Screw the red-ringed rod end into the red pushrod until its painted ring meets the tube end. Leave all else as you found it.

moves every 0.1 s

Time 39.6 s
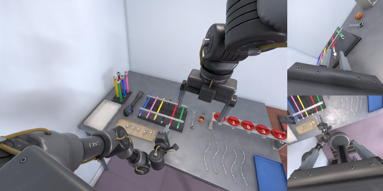C543 R543587321500600500588500453110e570487266 L538683374538509592529593479026e472629319

L500499500498500496500
L500499500490498477500
L500500500481496456500
L500500499476494443500e493510489
L500500500475494440500
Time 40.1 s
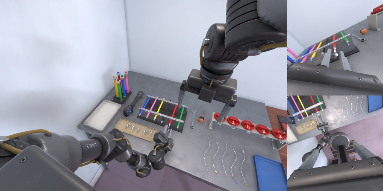C543 R543587321500600500588500453110e570487266 L538683374538509592576554464026e469632317

L500499500475494439500
L499501500474494439500
L500500499474494440500
L500500499475494439500e495507489
L500499499475494439500
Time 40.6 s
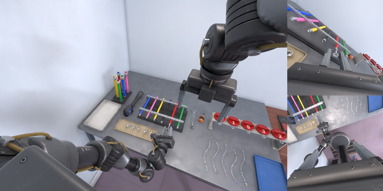C543 R543587321500600500588500453110e570487266 L538683374538509592581448472026e466636311

L500499500475494439500
L500500500474494440500
L500500500476495444481
L500500499484497462500
hold
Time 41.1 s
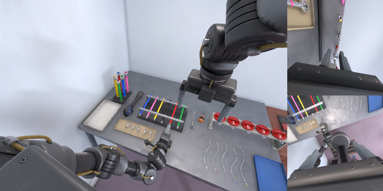C543 R543587321500600500588500453110e570487266 L538683374538509592513401504019e463640306

L500500500499500497500
hold
hold
L499501500502500505500
L499501500510502524497e504495507
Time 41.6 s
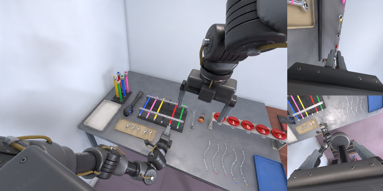C543 R543587321500600500588500453110e570487266 L538683374538508592516401503009e463640305

L500501500519504545504
L500501500524505558500
L500501500526505561500
L500501500526506561500e506492514
L500501500526506561500
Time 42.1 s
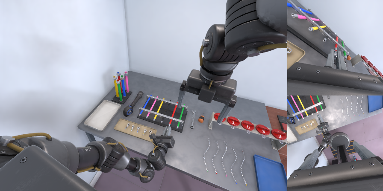C543 R543587321500600500588500453110e570487266 L538683374538508592583452471009e466637311

L500501500525506561500
L500501500526506562500
L500501500526506562500
L500501500526506562500e510488512
L500501500526505561500
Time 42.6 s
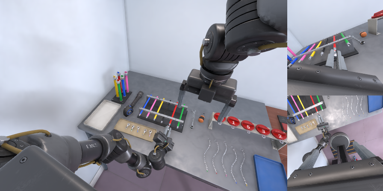C543 R543587321500600500588500453110e570487266 L538683374538509592567566466009e469632316

L500501500524505558517
L499501500516504538500
L500501500507502517500
L500499501
L500499500498499496500
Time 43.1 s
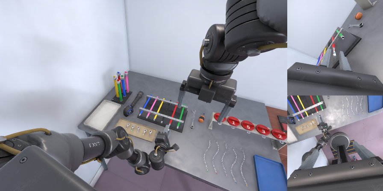C543 R543587321500600500588500453110e570487266 L538683374538508592530593479026e472629319

L500499500490498477500
L500500499481496456500
L500500500476495443500e492510491
L499500500474494439500
L500500500474494439500
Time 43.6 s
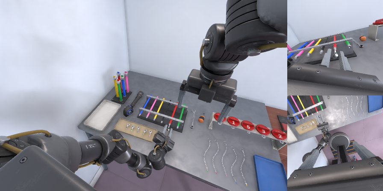C543 R543587321500600500588500453110e570487266 L538683374538509592586533461026e469632316

L500500500474494440500
L500500499475494441500
L500500500475494439500e495508489
L500500499475494440500
L500500500475494440500
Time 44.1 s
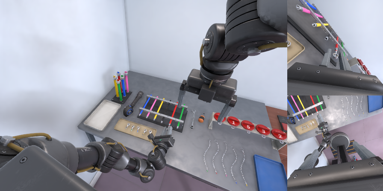C543 R543587321500600500588500453110e570487266 L538683374538509592569430479026e465637310

L500500500475494440500
L499500500476495443481
L500500499484497462500e497503494
hold
L499501500499499498500
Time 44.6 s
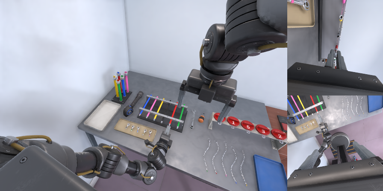C543 R543587321500600500588500453110e570487266 L538683374538509592512401504009e464640306

hold
hold
L499501500502500504497
L499501500510502523504
L499501500518504545500
